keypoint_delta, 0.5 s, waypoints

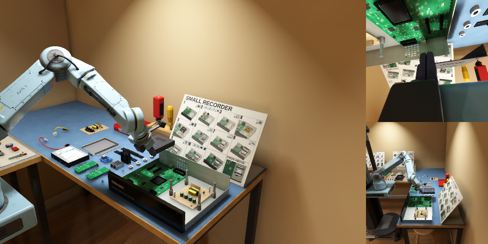R -112 544 1039, 32 86 39, -77 0 63, 0. Base. Camera 656, 1 37 93, 100 -2 0

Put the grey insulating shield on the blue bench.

R434505631497500503504500498
